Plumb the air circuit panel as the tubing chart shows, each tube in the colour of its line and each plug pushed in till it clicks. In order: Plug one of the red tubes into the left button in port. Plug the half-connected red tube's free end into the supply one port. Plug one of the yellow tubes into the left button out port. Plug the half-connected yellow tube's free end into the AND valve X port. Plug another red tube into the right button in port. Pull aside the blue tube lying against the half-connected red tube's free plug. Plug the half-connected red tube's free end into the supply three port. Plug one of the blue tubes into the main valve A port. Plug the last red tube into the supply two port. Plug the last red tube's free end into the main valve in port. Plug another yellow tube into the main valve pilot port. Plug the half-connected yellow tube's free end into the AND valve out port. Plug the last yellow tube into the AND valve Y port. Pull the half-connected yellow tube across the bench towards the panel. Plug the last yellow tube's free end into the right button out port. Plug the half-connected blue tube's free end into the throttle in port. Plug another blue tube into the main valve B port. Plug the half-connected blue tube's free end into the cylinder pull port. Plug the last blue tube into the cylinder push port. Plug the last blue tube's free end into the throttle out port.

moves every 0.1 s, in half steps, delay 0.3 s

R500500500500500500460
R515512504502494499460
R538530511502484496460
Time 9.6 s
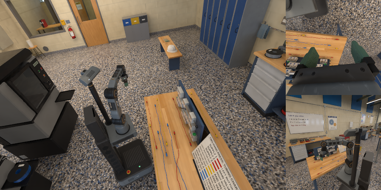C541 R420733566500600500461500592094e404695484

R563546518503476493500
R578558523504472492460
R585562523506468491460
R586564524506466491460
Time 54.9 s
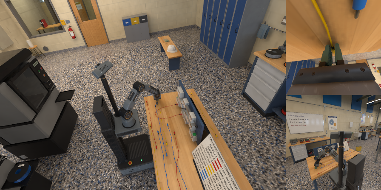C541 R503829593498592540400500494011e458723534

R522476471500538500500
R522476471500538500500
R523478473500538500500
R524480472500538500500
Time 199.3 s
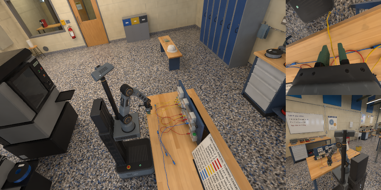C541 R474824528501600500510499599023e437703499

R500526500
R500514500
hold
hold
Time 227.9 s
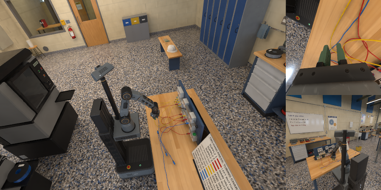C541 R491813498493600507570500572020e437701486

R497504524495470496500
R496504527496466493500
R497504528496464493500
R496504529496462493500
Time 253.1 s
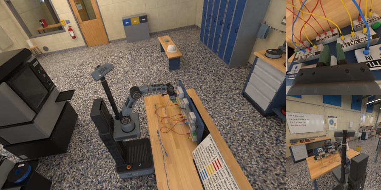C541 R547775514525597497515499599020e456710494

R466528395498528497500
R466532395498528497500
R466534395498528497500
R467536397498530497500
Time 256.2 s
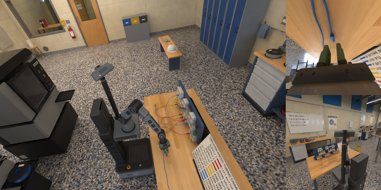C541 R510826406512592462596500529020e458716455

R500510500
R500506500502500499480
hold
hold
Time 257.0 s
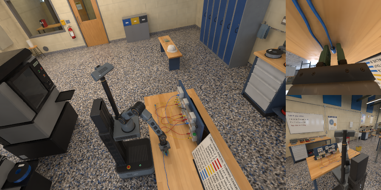C541 R509834407511592462597499526019e462720453

hold
hold
R501476497500502500500
R498446494500504500500
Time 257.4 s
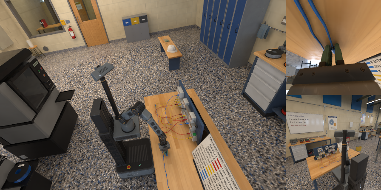C541 R509834407510592462597500526012e462720453

R491416487500504500500
R485404481499506498500
R477400477496508498500
R469404472494508499500
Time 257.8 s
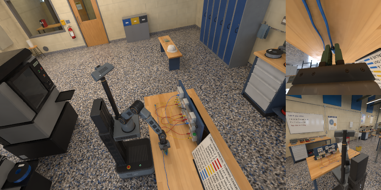C541 R509827406510592462597500524012e459717454

R462408465493508500500
R458414458493508500500
R453424452493508500500
R452436446493508500500
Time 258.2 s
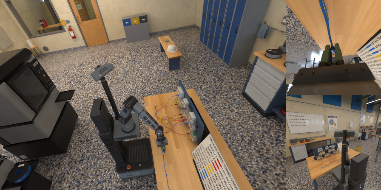C541 R504805400509590458598499519012e447708460

R453452440493508500500
R453464437496506501500
R454474432497506499500
R453482430497506499500
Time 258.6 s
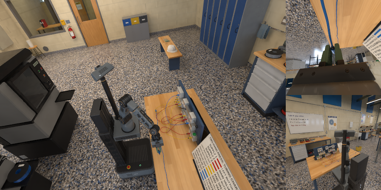C541 R492789388506588453599500513012e436703463

R456486433496504501500
R460486440496504501500
R469488453
R481492467498502501500
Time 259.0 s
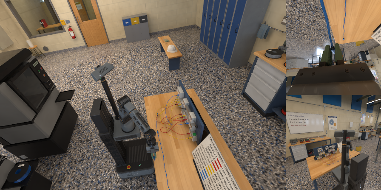C541 R482784373505587451600500509012e434704459

R490496485
hold
R500500500
hold
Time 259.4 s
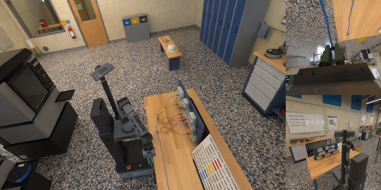C541 R477783366504586450600500507012e433705456

hold
hold
hold
R496500498
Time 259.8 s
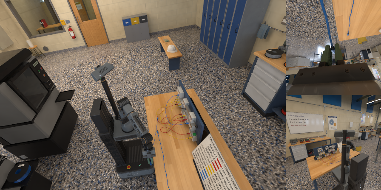C541 R477783365503586449600500507012e433705456

R477504484500504500500
R454506468500506500500
R438508455500508500500
R433506451500510500500
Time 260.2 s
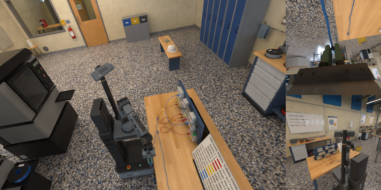C541 R475783364503586449600500506012e433705455

R432506449500510500500
R431508450500508500500
R433508451500508500500
R438508455498508501500
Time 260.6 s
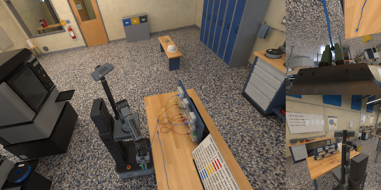C541 R463784355500586450600500500012e431706451

R452504465498506501500
R468502478500504500500
R483500489
hold
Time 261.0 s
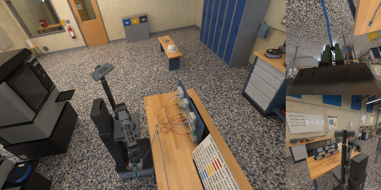C541 R449786345497586450600500494012e428709445

hold
hold
hold
R533498507500490500500
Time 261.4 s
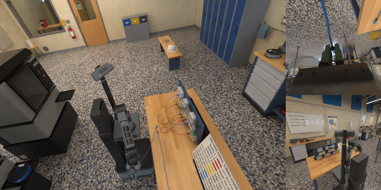C541 R446786343497586450600500493012e427709443

R567496513500480500500
R593494520503472501500
R604494522504466499500
R610494525503464501500
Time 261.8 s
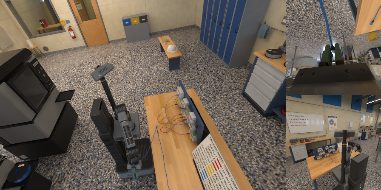C541 R451786344499586450600500498012e427709443

R612492527503464501500
R607494534503462501500
R603498542504462499500
R601500550502462499500
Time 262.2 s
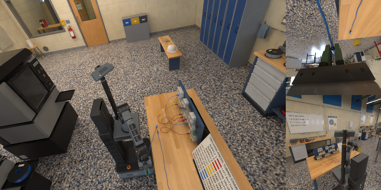C541 R477784349512588453597501526012e435711444

R597502558503462501500
R589504568503462501500
R583506577503464501500
R575510584503464501500
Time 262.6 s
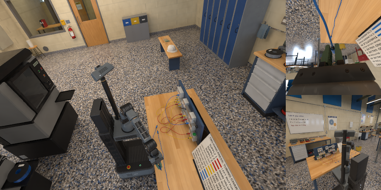C541 R496784358523588459587500549012e440712445

R569512589503464501500
R563512590501466502500
R561514594501466502500
R559514595503466501500
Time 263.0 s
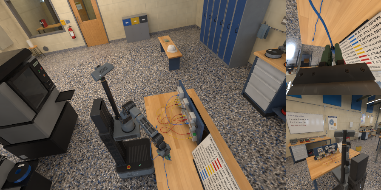C541 R513786375532589468570500571012e444711449

R557514596503466501500
R557514596501466502500
R557514596501466502500
R556514595501466502500
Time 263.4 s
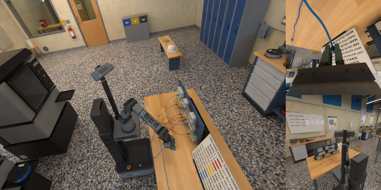C541 R528789398538590479547500588012e448710457

R556514595501466502500
R558514594501466502500
R559514595501468502500
R556514595501468502500
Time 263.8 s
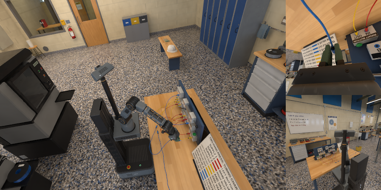C541 R541792419541591490523501597012e453711462

R556514590501468502500
R552514574501474502500
R547514553501482502500
R541512528502490499500
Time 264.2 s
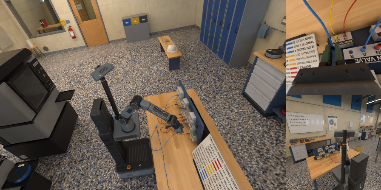C541 R553796440540591500499500600012e461714466

R532510512
R518506505
hold
hold
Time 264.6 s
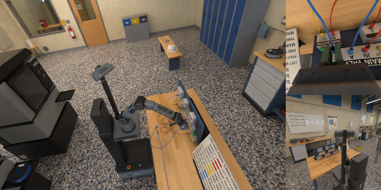C541 R561798447540592504490500600012e466718467

hold
hold
hold
hold
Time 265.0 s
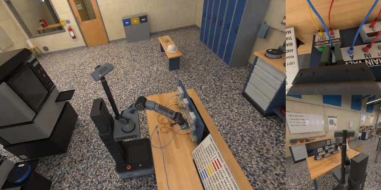C541 R563799448540592504490500600012e468720467

hold
R508500504498498501500
R513500508
R514500507
R514498503
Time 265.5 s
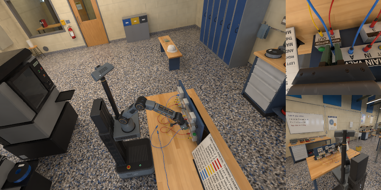C541 R563799448540592504491500600012e468720467

R516498502
R518500502
R521500503
R523500502
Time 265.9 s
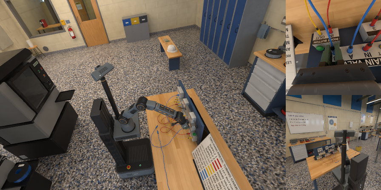C541 R566798449540592504490500599012e470721468

R520500501
hold
R506500501
R500500500
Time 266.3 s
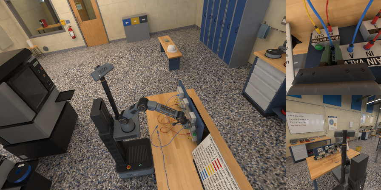C541 R568799449538592504490500599012e472724467

R497500499
hold
hold
R500500500500500500515
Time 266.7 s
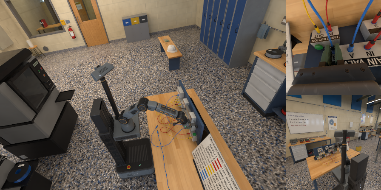C541 R568799449539592504490500599012e472723467

R501500502500500500508
hold
hold
hold
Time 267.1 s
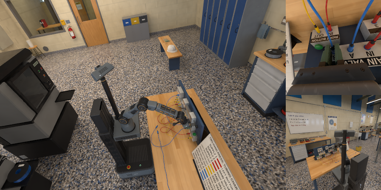C541 R568799449540592504490500599016e472723468

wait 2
R497496499
R482478502501496502500
R462464508501492502500
R436482523499482503500
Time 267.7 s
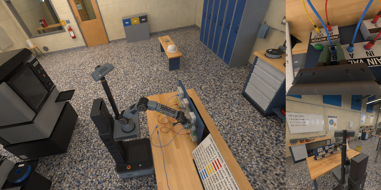C541 R568799449540592504490500599020e472723468

R417514538499474506500
R408534547498468508500
R407538548498466508500
R407540548497466507500
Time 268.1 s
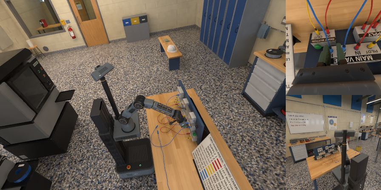C541 R556796454537593508478500597020e462715470

R407538548497466507500
R408538547497468507500
R408538547496468508500
R408538547496466508500
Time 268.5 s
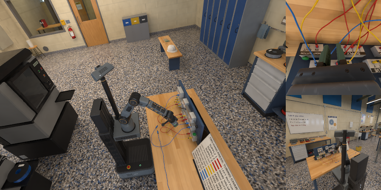C541 R535804464529594515454500589020e453708473

R408538547497466507500
R407538545497468507500
R409538544494468506500
R418534540494470506500
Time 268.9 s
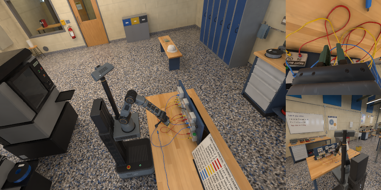C541 R518811473522596518436501577020e447705476

R430530535496474505500
R447522526498480504500
R465514516499488503500
R484506508
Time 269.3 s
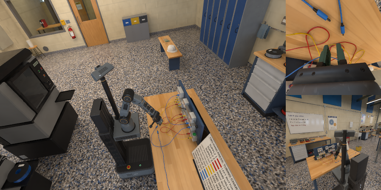C541 R498820483513597518419500558020e441702479

R495502503500498500500
hold
hold
hold
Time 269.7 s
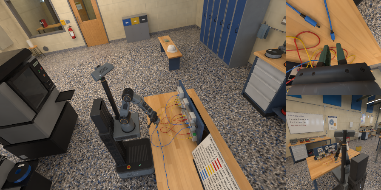C541 R493821486511598518416500553020e440702480

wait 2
R493526490500504500500
R489552481500506500500
R491558482
R494550492500502500500
R496536498
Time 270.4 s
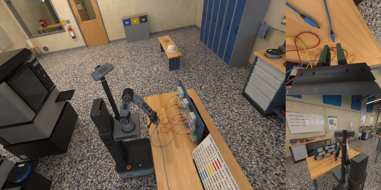C541 R492825484511598518416500555020e445704479

R499522498
R499510498
R500506500500500500480
hold
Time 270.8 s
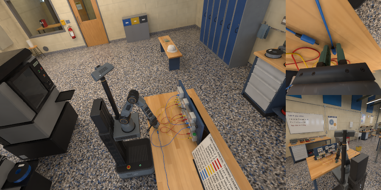C541 R491834482511598518417499556020e452707478

hold
hold
hold
hold
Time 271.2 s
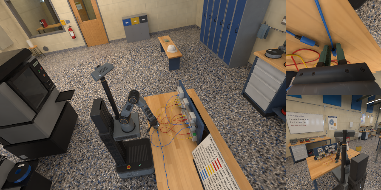C541 R491835482512598518417500556019e453708477

hold
hold
R506476501500502500500
R516446494500506500500
R538430482500516500500
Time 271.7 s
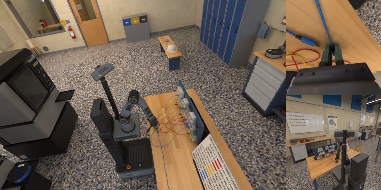C541 R491835482512598518417500556011e453708477

R564430469500524500500
R578432465501528502500
R579432464500530500500
R578434462500530500500
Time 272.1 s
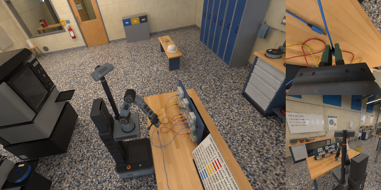C541 R499822479514598516424500565011e444704478

R577434463500530500500
R578434465500532500500
R579434464499532498500
R578436462499530498500
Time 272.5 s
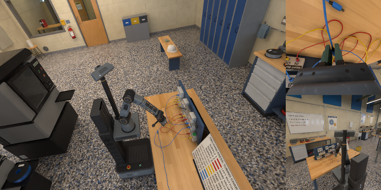C541 R514809472516598514438499578011e443703477

R578434462500530500500
R577434463500530500500
R578434465499530498500
R578436465501530497500
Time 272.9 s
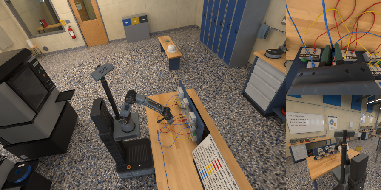C541 R531795464519598509458500591011e447705475

R575440464502528499500
R568454472500522500500
R560470482499516498500
R548488492499510498500
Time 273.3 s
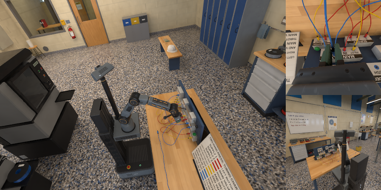C541 R550779455521598505482499598011e459712472

R535502498
R520506501
hold
hold
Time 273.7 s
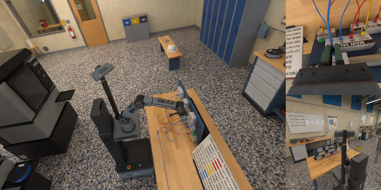C541 R560775452521598502490500600011e466717470

hold
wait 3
R504500507
R511500512
R514500510
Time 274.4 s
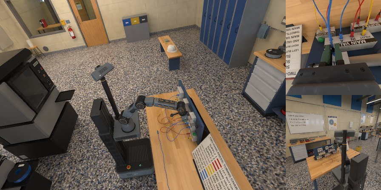C541 R561776452522598502490500599011e468719470

R513500506
R516500502
R517500501
R521502503
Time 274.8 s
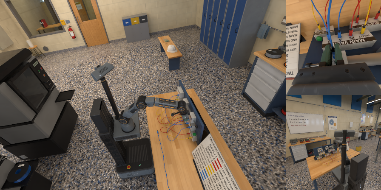C541 R564776454522598502490500599011e470721471

R521502503
R518502502
hold
R504500499
